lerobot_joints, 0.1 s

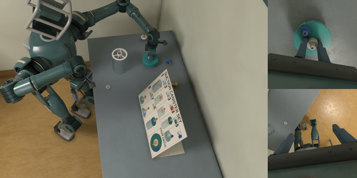R joints 146 39 -113 100 -47 98 -125, 377 -176 347, 0 0 -100, 0 -100 0, 110. L joints 103 64 -111 89 96 -81 49, 477 405 64, -1 0 -100, 45 -89 -1, 28. Torso joints 319. Base. Camera 918 -699 1502, -24 48 -84, 87 50 4
{"right_j1.pos": 146.1, "right_j2.pos": 39.1, "right_j3.pos": -113.2, "right_j4.pos": 100.1, "right_j5.pos": -46.6, "right_j6.pos": 98.3, "right_j7.pos": -124.8, "right_grip.pos": 100, "left_j1.pos": 102.9, "left_j2.pos": 64.4, "left_j3.pos": -111.4, "left_j4.pos": 88.6, "left_j5.pos": 96.2, "left_j6.pos": -81.2, "left_j7.pos": 49.3, "left_grip.pos": 26, "t1.pos": 318.7, "forward.pos": 0.0, "left.pos": 0.0, "turn_left.pos": 0.0}

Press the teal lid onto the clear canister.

{"right_j1.pos": 146.1, "right_j2.pos": 39.1, "right_j3.pos": -113.2, "right_j4.pos": 100.1, "right_j5.pos": -46.6, "right_j6.pos": 98.3, "right_j7.pos": -124.8, "right_grip.pos": 100, "left_j1.pos": 106.7, "left_j2.pos": 65.3, "left_j3.pos": -108.3, "left_j4.pos": 92.3, "left_j5.pos": 97.0, "left_j6.pos": -87.4, "left_j7.pos": 36.0, "left_grip.pos": 0, "t1.pos": 318.7, "forward.pos": 0.1, "left.pos": -0.1, "turn_left.pos": 0.0}
